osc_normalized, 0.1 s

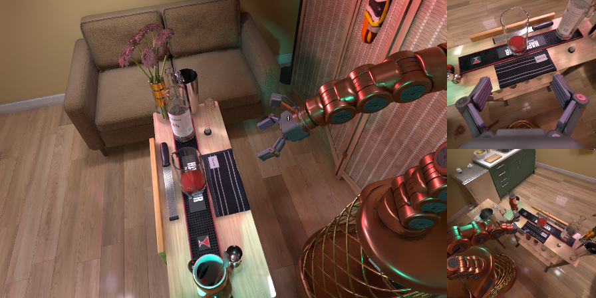R 499 -173 1166, 73 -21 -65, -28 -96 0, 96. Camera 672 321 1780, -9 -62 -78, -98 21 -6

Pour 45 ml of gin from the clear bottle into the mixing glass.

[0.048, -0.136, -0.022, -0.029, -0.073, -0.032, -1.00]
